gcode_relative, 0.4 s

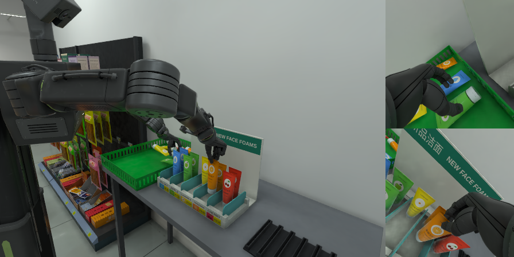R 575 -134 196, 4 2 -100, 89 45 4, 1, tips 14 32 104, 19 46 105, 6 44 105, -8 36 47, -18 35 43. L 521 236 84, 6 -12 -99, -90 -44 0, 44, tips 13 -11 105, 20 -68 106, 5 -68 106, -8 -34 56, -18 -32 50. Base. Camera 253 -796 535, 32 90 -28, 94 -33 1

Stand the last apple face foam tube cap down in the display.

T1 G91 G1 X5.1 Y2.1 Z-12.3 A0.1 B-0.1 C2.3 S0.0
T2 G91 G1 X0.1 Y0.8 Z-31.5 A0.0 B0.0 C0.0 S44.1
